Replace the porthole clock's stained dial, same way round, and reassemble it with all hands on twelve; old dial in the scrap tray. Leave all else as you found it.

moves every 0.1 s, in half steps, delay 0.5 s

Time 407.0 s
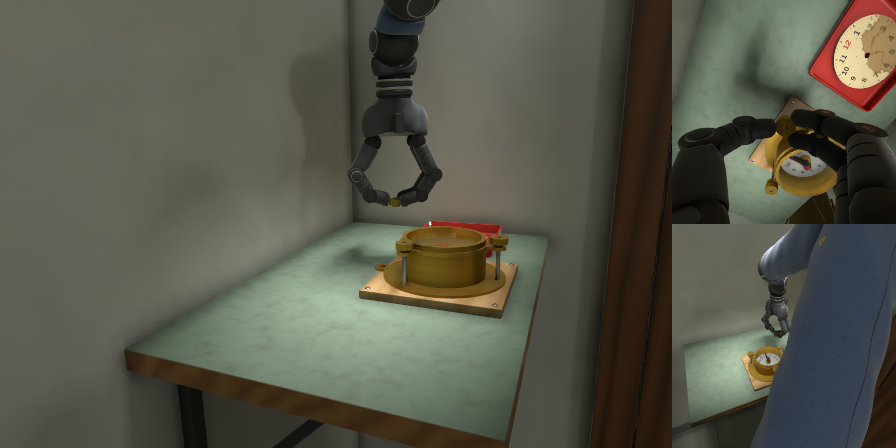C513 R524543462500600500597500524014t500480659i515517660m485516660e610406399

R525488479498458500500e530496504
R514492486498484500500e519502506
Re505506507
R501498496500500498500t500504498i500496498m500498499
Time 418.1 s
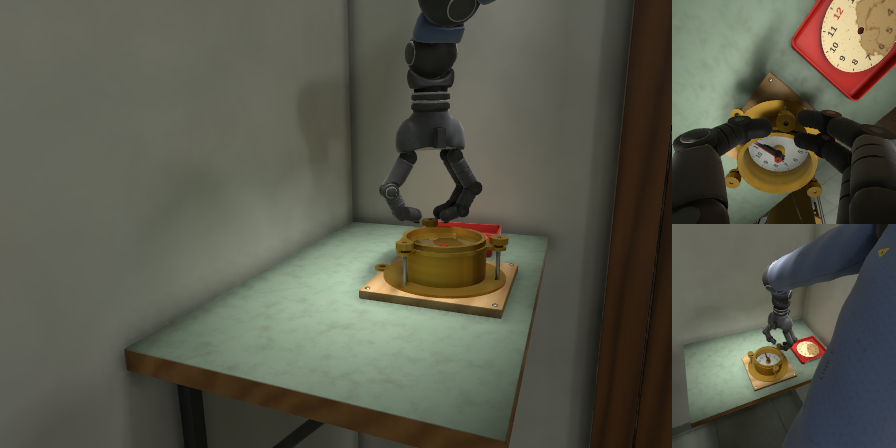C513 R536549453500600500590500543026t500475659i515524660m485524660e626409405

R498502498t500505500i500495500m500495500e501508508
Rt500503500i500500501m500495500e504510513
Rt500503500i500501500m500495500
Rt500498500i500499500m500499500
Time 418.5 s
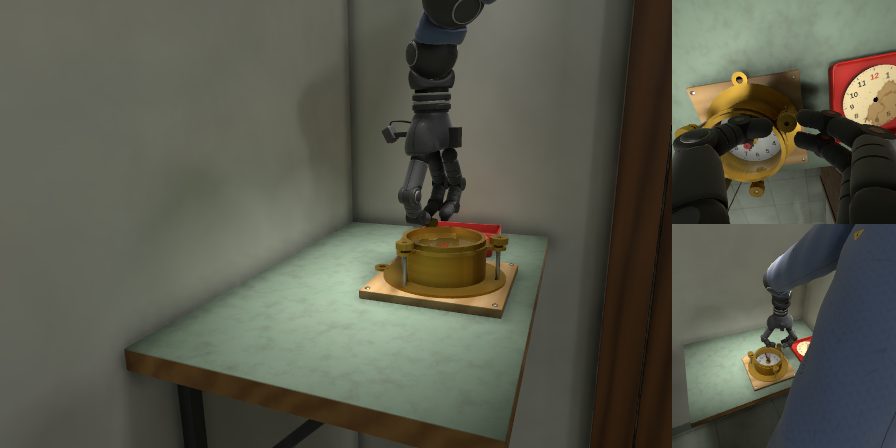C513 R536550453500600500549500587024t500476659i515523660m485523660e620404399

Rt500501498i500497498m500498498
R498498498500510500500t500504497i500494498m500495497e508516517
R498498498500544498500t500509495i500491496m500492495e538544551
R498498498500580500500t500509495i500490495m500490495
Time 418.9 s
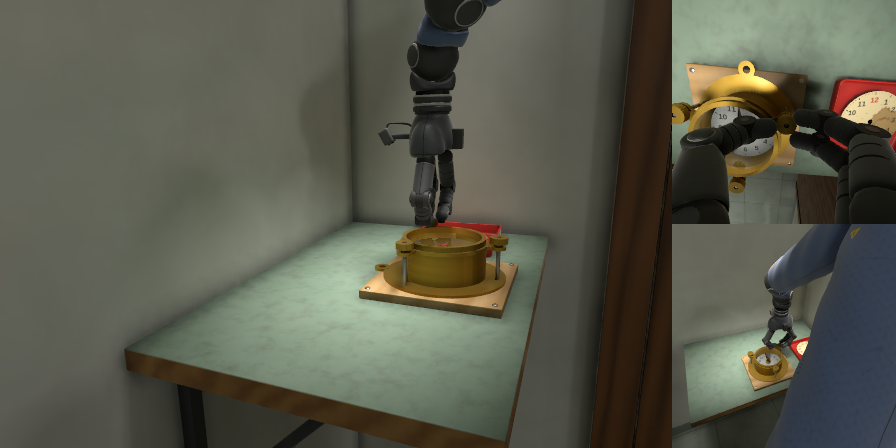C513 R536550453499600500541500591016t500481659i515520660m485518661e620404399

R498498498500600500500
R498498498500602498500i500490495
R498498498500602498500
R498498498500602500500
R500496498500604500500
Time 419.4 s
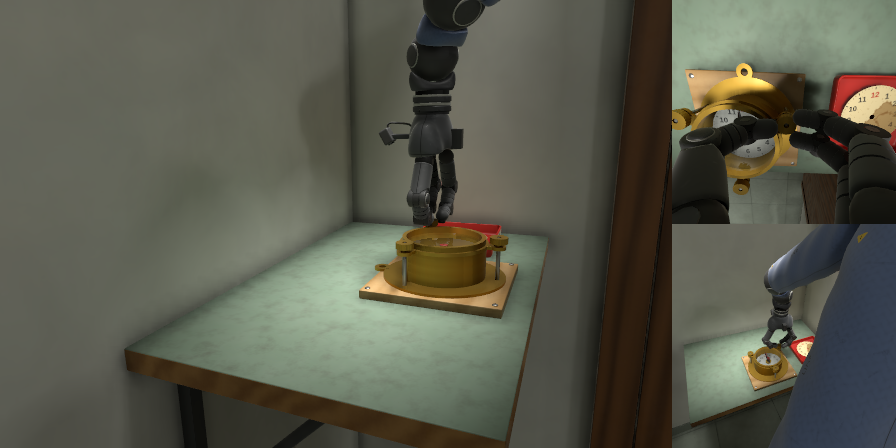C513 R536550453500600500565501576015t500482658i515520660m485518660e626410406

R500496498500604500500
R500496498500602500500e513534526
R500496498500602500500
R500496498500604498500
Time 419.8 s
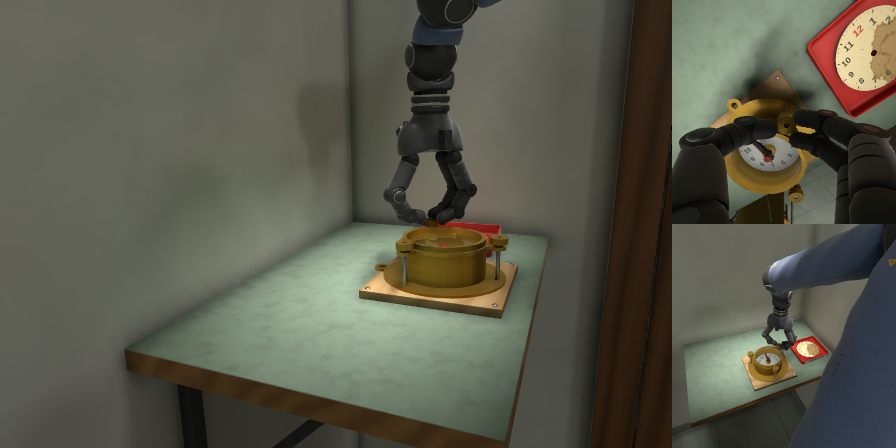C513 R536550454500600500598500522015t500481657i515519660m485517660e631417413

R500496498500602498500e509534525
R502496498500602500500
R502496496500602500500e513534524
R502496496500604500500
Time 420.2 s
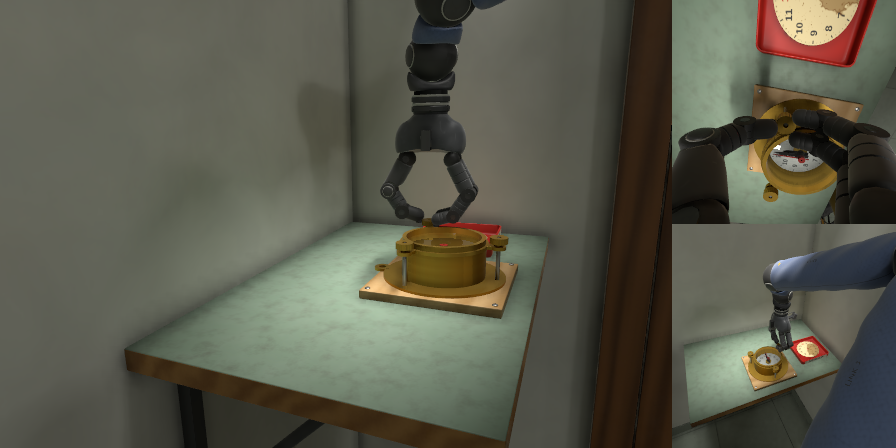C513 R536550454499600500587501450014t500481658i515519660m485517661e635424418

R502496496500602500500e508532519
R502496496498602500500
R502496496498602500500e508532519
R502496496500602500500
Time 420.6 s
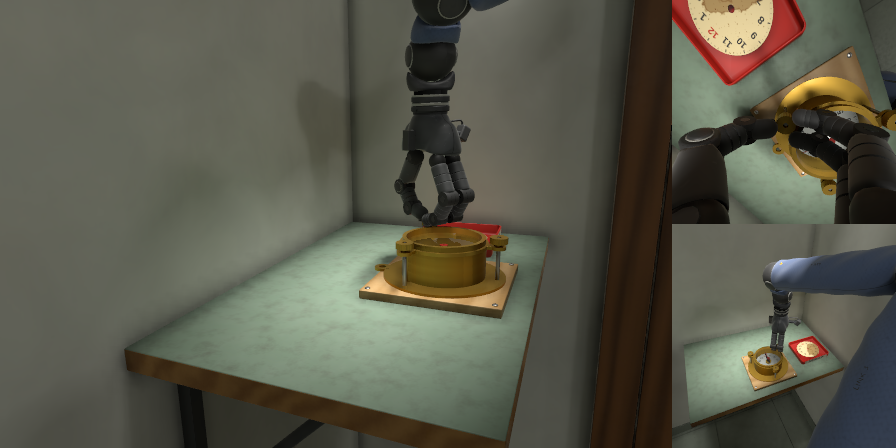C513 R536550454500600500531501405014t500481658i515519660m485517661e638430423

R502496496500602500500
R501496494500602500500e508530515
R501496494500602500500
R501496494500602500500
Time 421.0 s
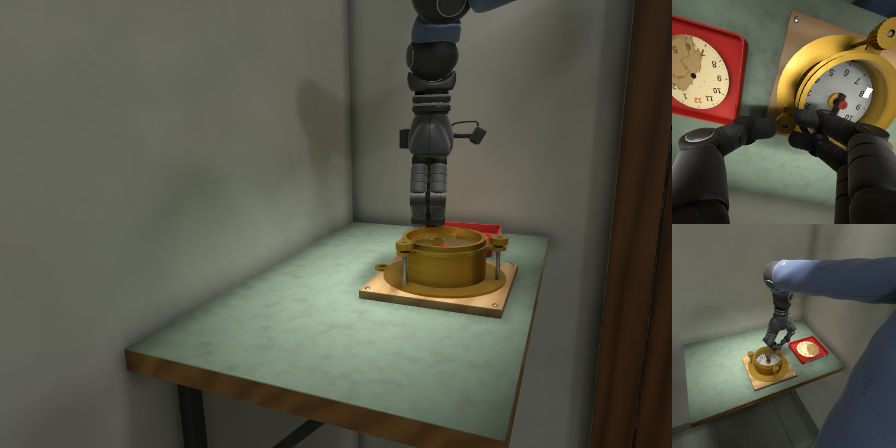C513 R536550454500600500450500413014t500481658i515519660m485517661e640436427

R501496494500602500500e506528515
R501496494500602500500
R499496496500602500500e504524513
R499496496500598502500
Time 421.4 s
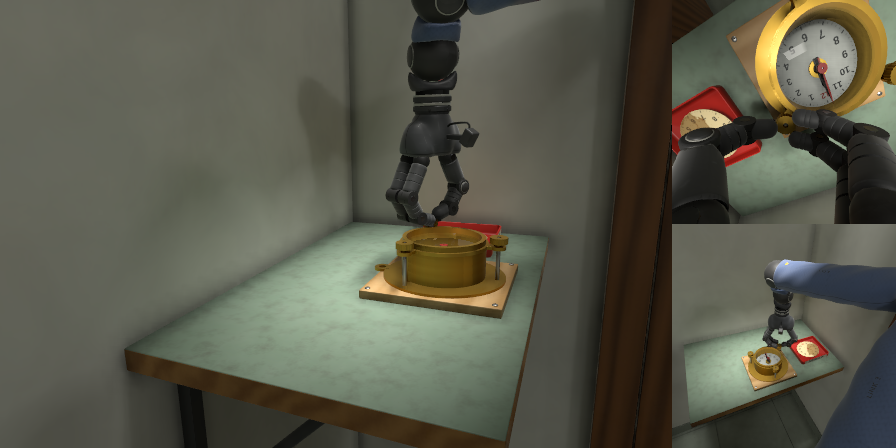C513 R536551454500600500408500460014t500481658i515519660m485517661e642442430

R499496496500588500500t500508496i500492496m500493496e501510504
R499496496500558500500t500503499i500497499m500497499e499488494
Rt500499500i500501500m500501500e495478489
R498494498t500498500i500502500m500502500e497480490
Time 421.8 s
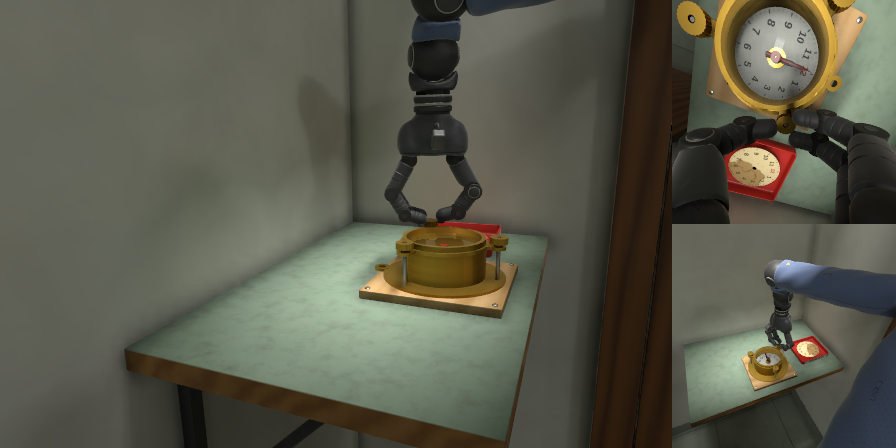C513 R537551454500600500405500532014t500481658i515519660m485517661e643447432

R498492498500496500500t500496500i500504500m500504500e495482491
R500492498500464500500t500495500i500504500m500506500e497480490
R500492500500426500500e496476487
R498494500500404500500m500503499e494476487
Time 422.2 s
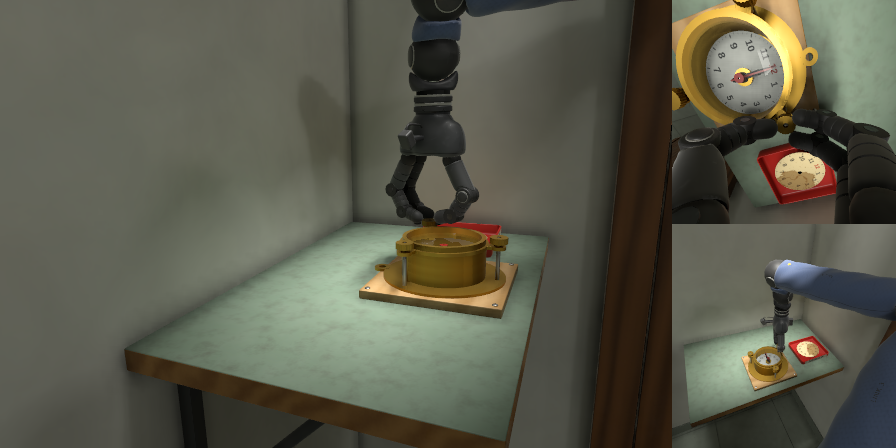C513 R537551454500600500434500575015t500481658i515519661m485517661e643445432

R498496498500398500500
R498498498502396500500t500499501e493478489
R500498500502398500500
R498496500500398500500e490474485
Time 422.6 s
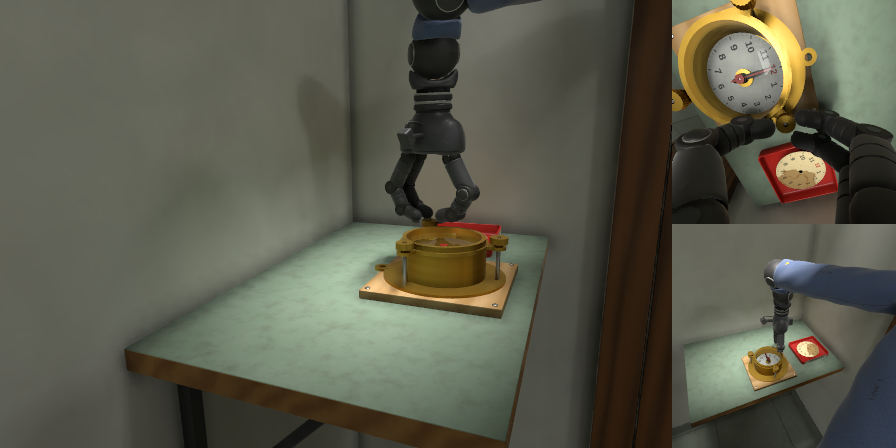C513 R537549454500600500417500556024t500476658i515523661m485522661e642440429

R496496498500398500500
R496498498500404500500e493490493
R498498498500410500500
R500498498500410500500
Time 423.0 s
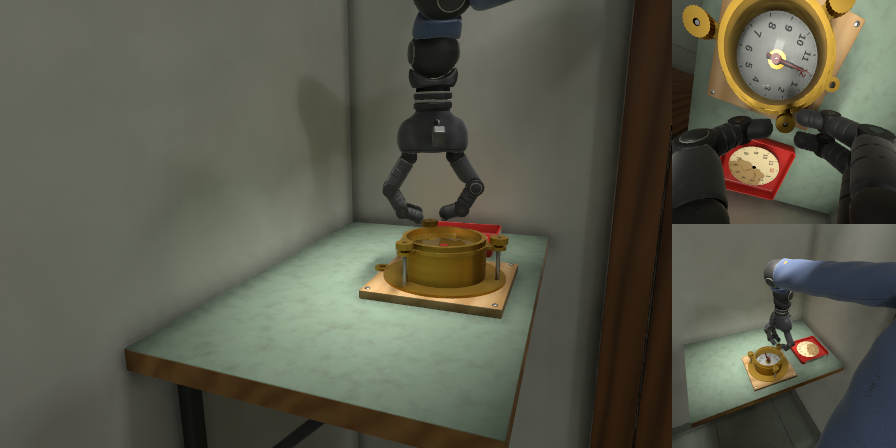C513 R536549454500600500400500495026t500475658i515523661m485523660e641435426

R498496498502404500500
R496498498502400500500e484472482
R496496498500400500500
R499496496500398498500
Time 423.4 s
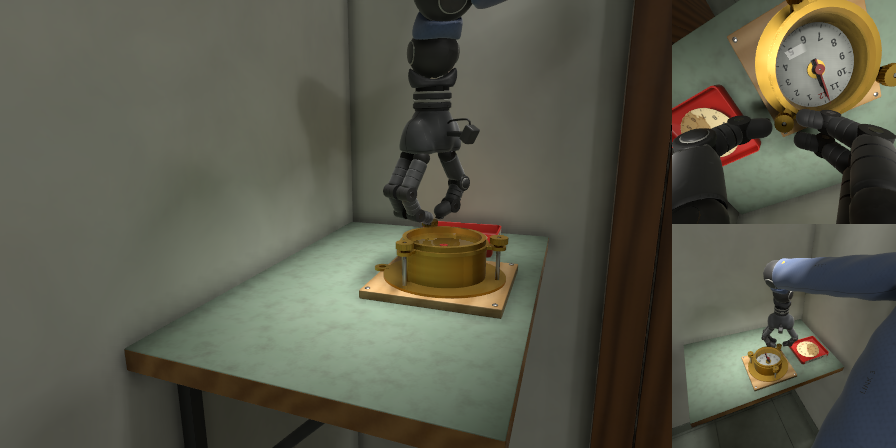C513 R536549454500600500428499430026t500475659i515523661m485523660e639431423

R499498496500398500500e483474478
R499498496502398500500
R499498496502400500500
R499496496500398500500e481472477
